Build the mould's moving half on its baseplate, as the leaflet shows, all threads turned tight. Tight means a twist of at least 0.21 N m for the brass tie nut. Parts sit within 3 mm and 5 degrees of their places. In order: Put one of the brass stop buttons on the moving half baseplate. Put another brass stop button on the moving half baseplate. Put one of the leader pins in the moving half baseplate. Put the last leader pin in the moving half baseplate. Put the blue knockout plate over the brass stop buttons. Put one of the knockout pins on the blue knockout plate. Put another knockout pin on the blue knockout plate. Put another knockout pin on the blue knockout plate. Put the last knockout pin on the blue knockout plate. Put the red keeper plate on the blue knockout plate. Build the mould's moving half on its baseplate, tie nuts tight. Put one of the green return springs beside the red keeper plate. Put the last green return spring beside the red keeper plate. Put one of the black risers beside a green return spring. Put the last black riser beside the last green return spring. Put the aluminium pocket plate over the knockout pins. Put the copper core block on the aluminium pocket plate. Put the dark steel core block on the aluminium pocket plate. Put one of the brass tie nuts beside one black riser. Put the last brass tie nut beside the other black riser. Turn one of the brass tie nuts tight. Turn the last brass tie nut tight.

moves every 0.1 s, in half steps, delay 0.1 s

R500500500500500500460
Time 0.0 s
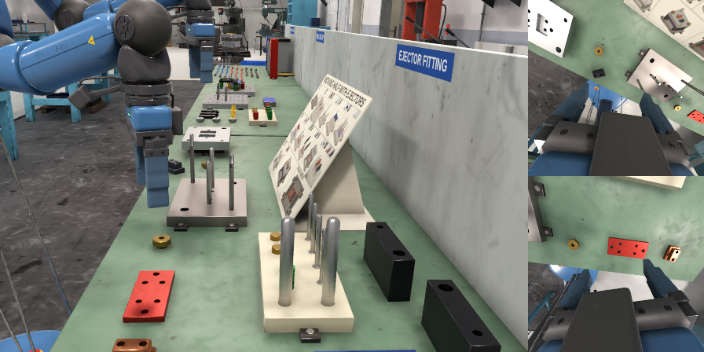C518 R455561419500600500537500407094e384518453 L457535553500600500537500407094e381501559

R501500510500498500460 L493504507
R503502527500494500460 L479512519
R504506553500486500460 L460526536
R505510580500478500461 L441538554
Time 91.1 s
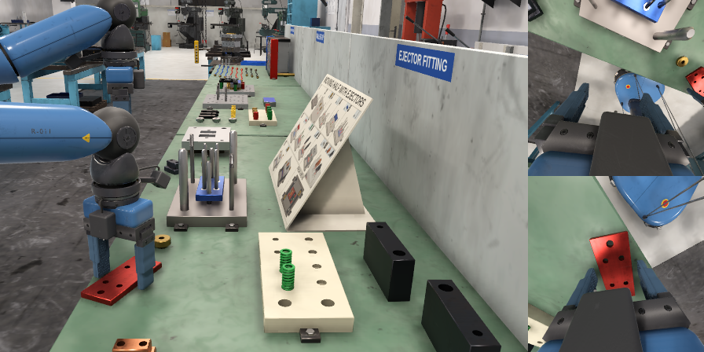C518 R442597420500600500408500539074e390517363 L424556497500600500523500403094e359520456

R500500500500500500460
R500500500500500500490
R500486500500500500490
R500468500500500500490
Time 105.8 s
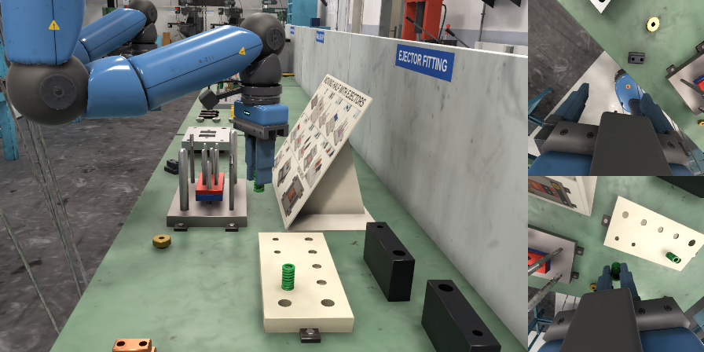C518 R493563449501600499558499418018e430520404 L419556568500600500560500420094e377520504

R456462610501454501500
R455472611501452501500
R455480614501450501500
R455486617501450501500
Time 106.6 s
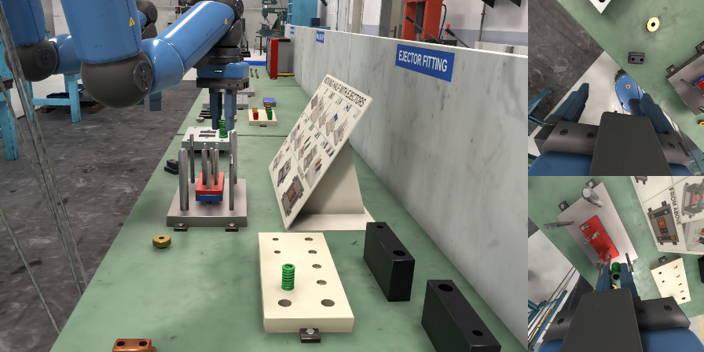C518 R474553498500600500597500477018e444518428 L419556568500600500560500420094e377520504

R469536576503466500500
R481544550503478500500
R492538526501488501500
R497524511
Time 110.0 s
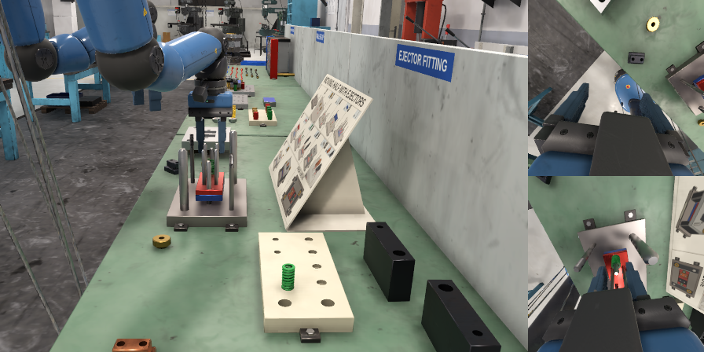C518 R467568516501600500600499504036e444514440 L419556568500600500560500420094e377520504

R518420449
R531450415
R541478390499502501500
R543494378
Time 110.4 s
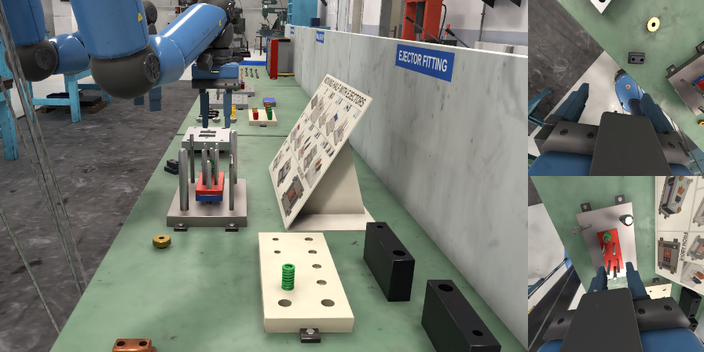C518 R472554503501600500600499504036e444516433 L419556568500600500560500420094e377520504

R543502375
R544508376
R544514376499502499500
R543520378
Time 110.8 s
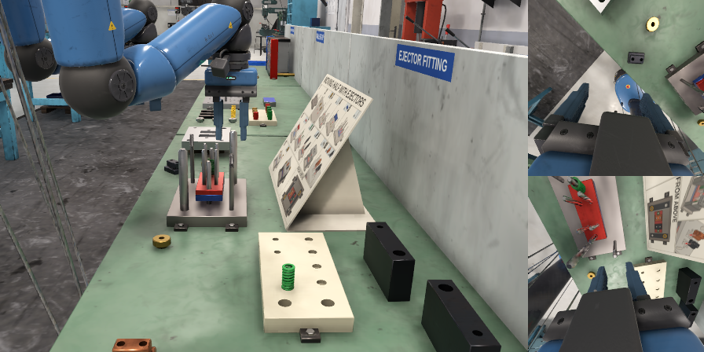C518 R481554476500600500600500503036e440520415 L419556568500600500560500420094e377520504

R543528378
R544532379
R544536379499502499500
R544536379
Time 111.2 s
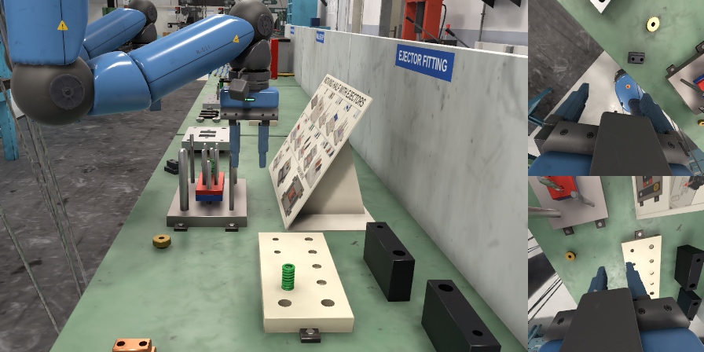C518 R491560450500600500600500502036e430520403 L419556568500600500560500420094e377520504

R543536380
R543536380
R543536383
R538542398499502499500
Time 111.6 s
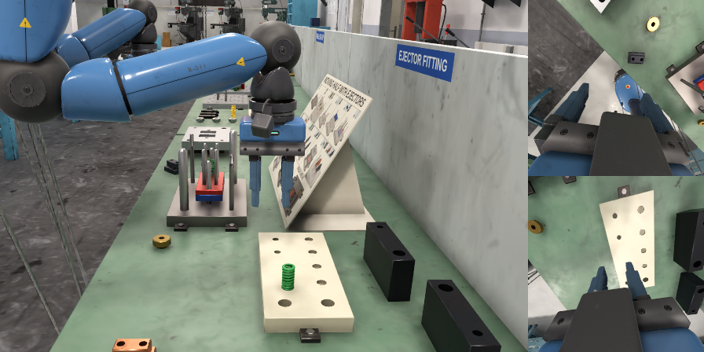C518 R500568424500600501600500502036e423520404 L419556568500600500560500420094e377520504

R531546418
R521540443
R510530467
R505516485
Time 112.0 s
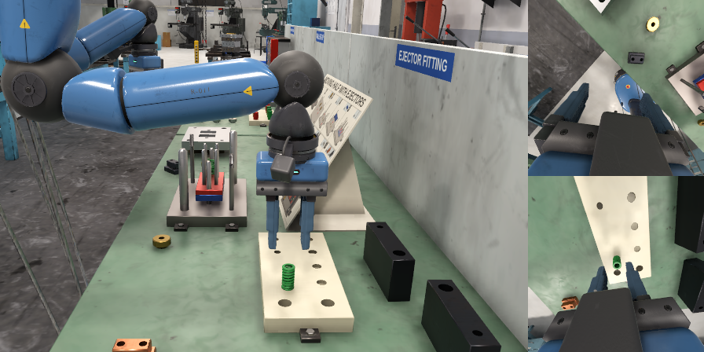C518 R505577409500600501600500501036e425520407 L419556568500600500560500420094e377520504

hold
hold
hold
R500512500
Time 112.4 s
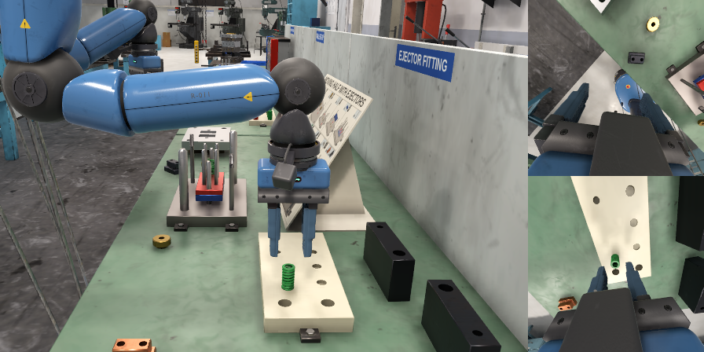C518 R506578408501600500600499501036e425520407 L419556568500600500560500420094e377520504

R497526500499500501500
R497534500
R500538500
R500532500
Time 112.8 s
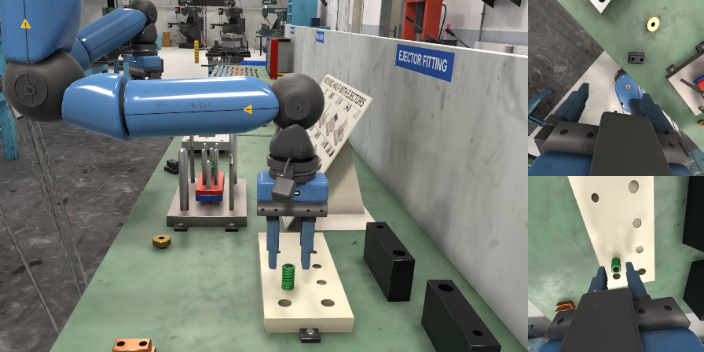C518 R506584408500600499600500501036e426520407 L419556568500600500560500420094e377520504

R500520500
R500508500
R500502500
hold
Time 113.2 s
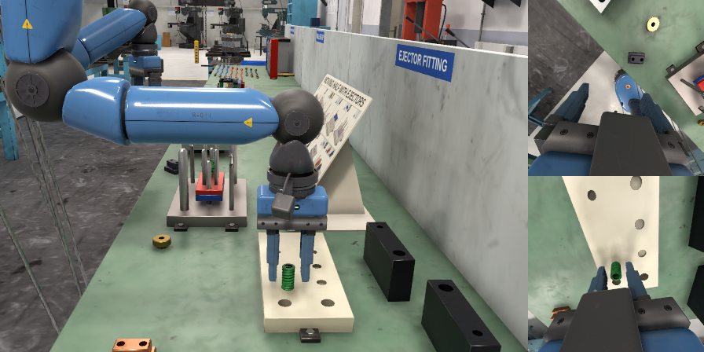C518 R506588408500600499600500501036e426520407 L419556568500600500560500420094e377520504

hold
R499500501500500500464
hold
hold
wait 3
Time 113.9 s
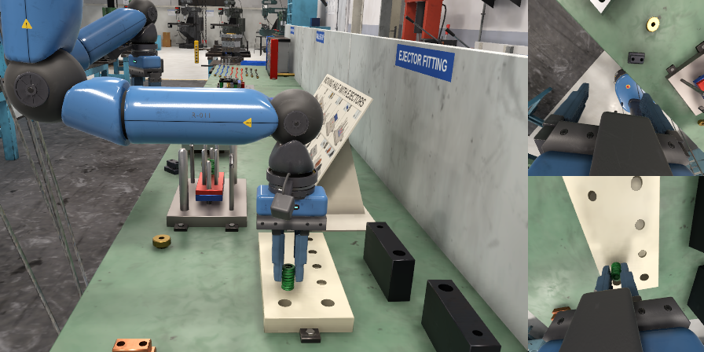C518 R505588408500600499600500501018e426520407 L419556568500600500560500420094e377520504

R500488500
R499468501
R491448519
R478432547
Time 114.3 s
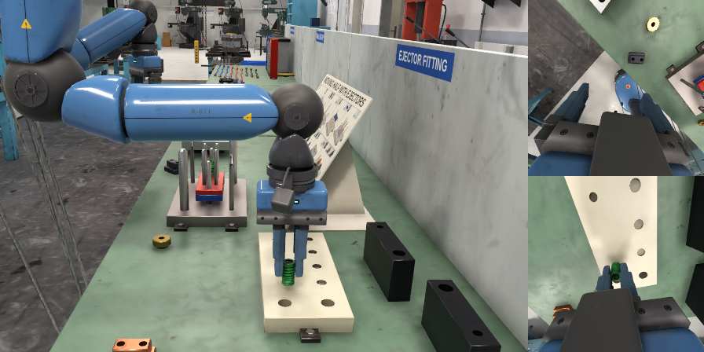C518 R505585408500600499600500501017e425520407 L419556568500600500560500420094e377520504

R464434576501500501500
R453450600
R449462611501498501500
R446466616
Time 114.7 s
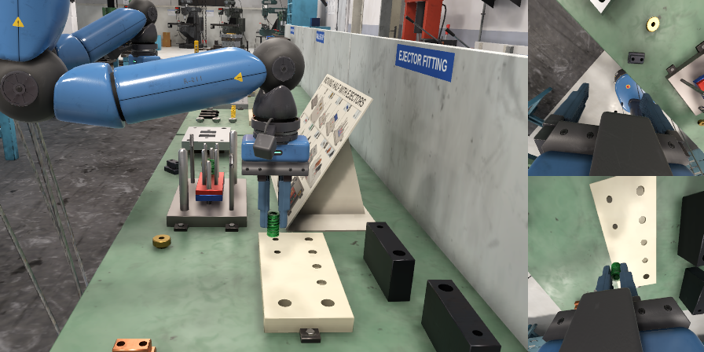C518 R498572423500600499600500501017e421519404 L419556568500600500560500420094e377520504

R446466616
R448466615
R446466616503498503500
R447464618
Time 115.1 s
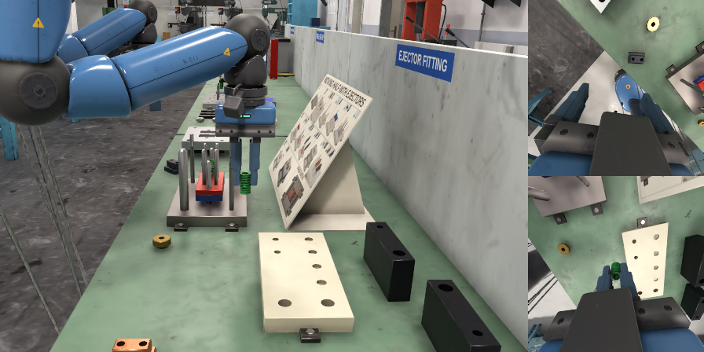C518 R487564448501600499600499502017e425520400 L419556568500600500560500420094e377520504

R446468619501498501500
R446474619
R449488611
R457510596
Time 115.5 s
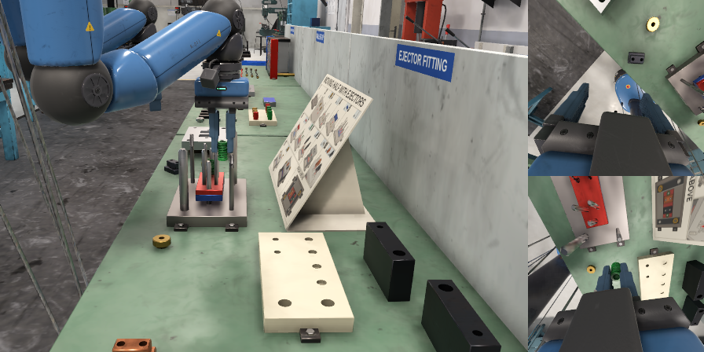C518 R475557474500600499600500503017e435520408 L419556568500600500560500420094e377520504

R467524571
R479526543
R490520522
R497510508503498500500
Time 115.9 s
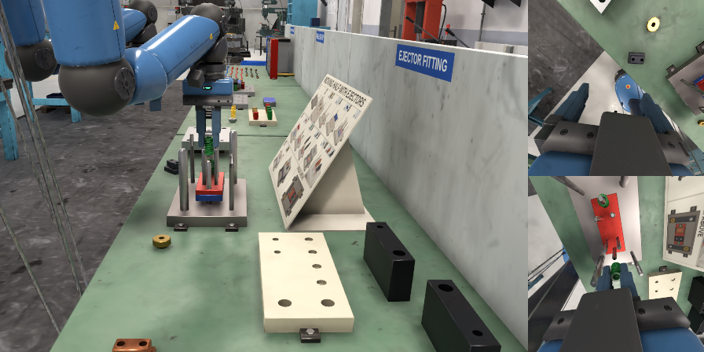C518 R468561489500600499600500503017e439520417 L419556568500600500560500420094e377520504

hold
R501500499500500500500
hold
R500506500
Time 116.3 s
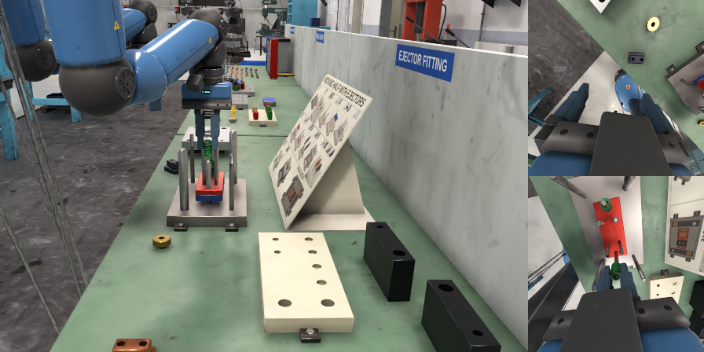C518 R467562490500600500600500504017e439520417 L419556568500600500560500420094e377520504

R500516500497500500500
R500528500
R501538501
R500550500
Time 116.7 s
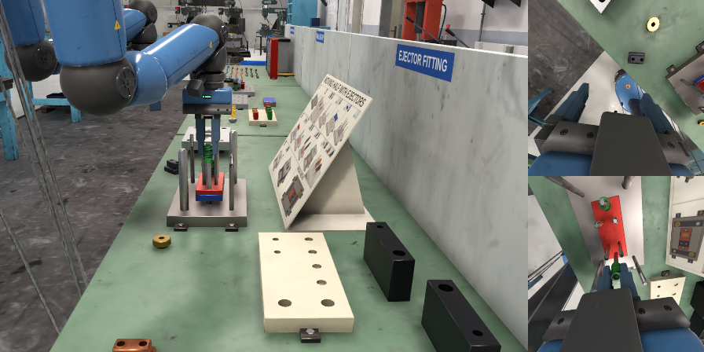C518 R468566490500600499600500504017e439520418 L419556568500600500560500420094e377520504

R500558500
R500550500
R500534500
R500518500
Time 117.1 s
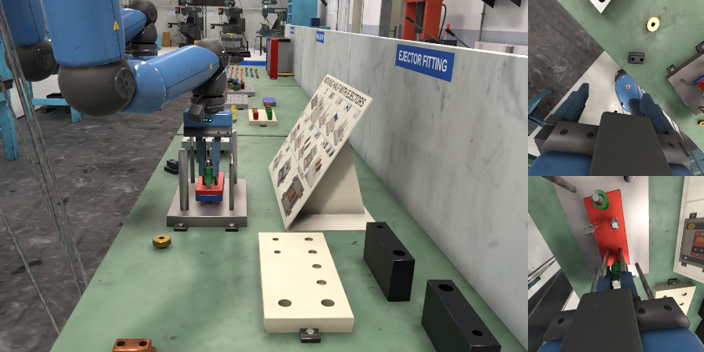C518 R468577491500600499600500504017e439520417 L419556568500600500560500420094e377520504

R499508499
hold
hold
R499502499500500500536
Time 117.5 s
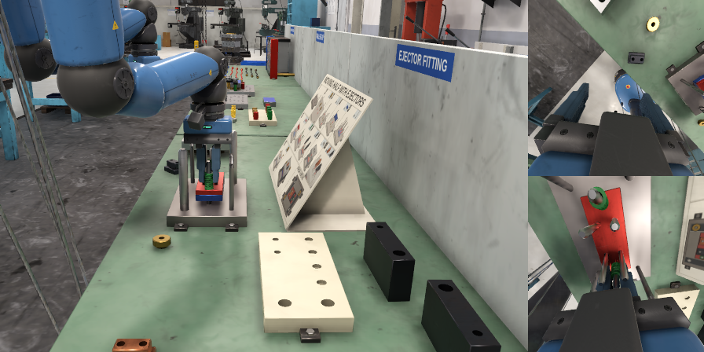C518 R468580491500600499600500504017e438520417 L419556568500600500560500420094e377520504

hold
hold
R500502500499500501500
hold
R500498500
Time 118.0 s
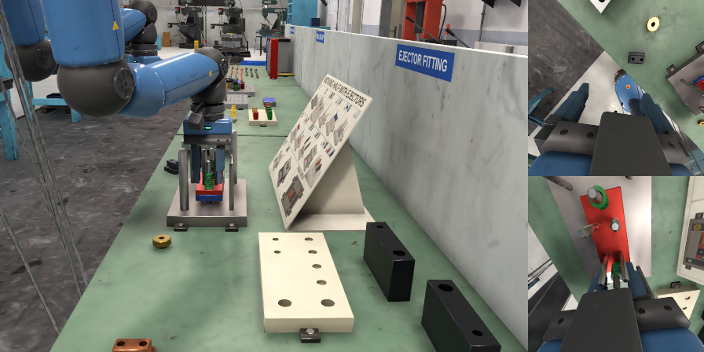C518 R468580491500600499600500504043e438520417 L419556568500600500560500420094e377520504

hold
hold
R500488500
R500470500
